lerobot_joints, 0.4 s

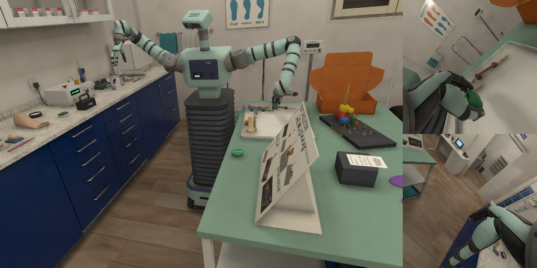R joints 49 129 -20 111 141 -78 42, 391 -401 396, 0 0 -100, 100 0 0, 81, tips 13 -10 103, 18 89 104, 3 90 105. L joints 87 111 -118 117 -100 112 -10, 172 458 75, -19 -6 -98, 94 28 -20, 43, tips 13 -12 104, 18 -66 105, 3 -67 105. Torso joints 248. Base. Camera 1633 438 600, -86 -27 -44, -27 96 -8
{"right_j1.pos": 48.7, "right_j2.pos": 128.8, "right_j3.pos": -19.8, "right_j4.pos": 110.9, "right_j5.pos": 140.9, "right_j6.pos": -77.7, "right_j7.pos": 42.4, "right_grip.pos": 100, "right_thumb_x.pos": 12.6, "right_thumb_y.pos": -10.4, "right_thumb_z.pos": 103.3, "right_index_x.pos": 17.8, "right_index_y.pos": 89.0, "right_index_z.pos": 104.3, "right_middle_x.pos": 3.4, "right_middle_y.pos": 89.6, "right_middle_z.pos": 105.3, "left_j1.pos": 87.3, "left_j2.pos": 110.7, "left_j3.pos": -117.9, "left_j4.pos": 116.9, "left_j5.pos": -100.0, "left_j6.pos": 112.4, "left_j7.pos": -10.4, "left_grip.pos": 53, "left_thumb_x.pos": 13.0, "left_thumb_y.pos": -11.6, "left_thumb_z.pos": 104.4, "left_index_x.pos": 18.2, "left_index_y.pos": -66.5, "left_index_z.pos": 105.0, "left_middle_x.pos": 3.3, "left_middle_y.pos": -66.9, "left_middle_z.pos": 105.2, "t1.pos": 247.7, "forward.pos": 0.0, "left.pos": 0.0, "turn_left.pos": 0.0}

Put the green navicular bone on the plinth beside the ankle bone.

{"right_j1.pos": 48.7, "right_j2.pos": 128.7, "right_j3.pos": -19.7, "right_j4.pos": 110.8, "right_j5.pos": 140.9, "right_j6.pos": -77.7, "right_j7.pos": 42.4, "right_grip.pos": 100, "right_thumb_x.pos": 12.6, "right_thumb_y.pos": -10.3, "right_thumb_z.pos": 103.3, "right_index_x.pos": 17.8, "right_index_y.pos": 89.0, "right_index_z.pos": 104.3, "right_middle_x.pos": 3.4, "right_middle_y.pos": 89.6, "right_middle_z.pos": 105.3, "left_j1.pos": 88.5, "left_j2.pos": 109.7, "left_j3.pos": -111.6, "left_j4.pos": 108.3, "left_j5.pos": -122.6, "left_j6.pos": 133.3, "left_j7.pos": -40.5, "left_grip.pos": 35, "left_thumb_x.pos": 13.9, "left_thumb_y.pos": -28.5, "left_thumb_z.pos": 101.5, "left_index_x.pos": 17.1, "left_index_y.pos": -55.1, "left_index_z.pos": 103.3, "left_middle_x.pos": 4.1, "left_middle_y.pos": -60.3, "left_middle_z.pos": 104.0, "t1.pos": 247.6, "forward.pos": 0.0, "left.pos": 0.0, "turn_left.pos": 0.0}
